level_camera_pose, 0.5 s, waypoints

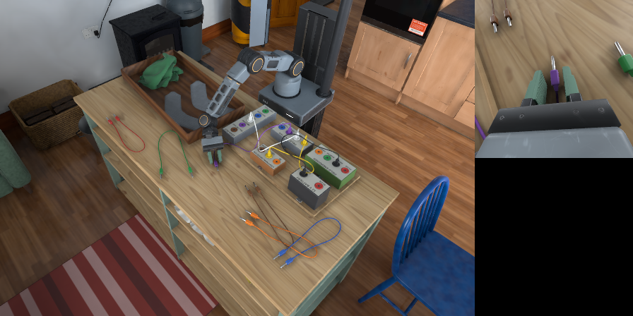R -87 1147 1018, 21 50 -84, -97 0 -24, 31. Base. Camera 1171, 1 74 67, 100 -1 0
R478787505521550416403500476031 B500500500

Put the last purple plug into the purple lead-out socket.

R478788505521550416403499476002
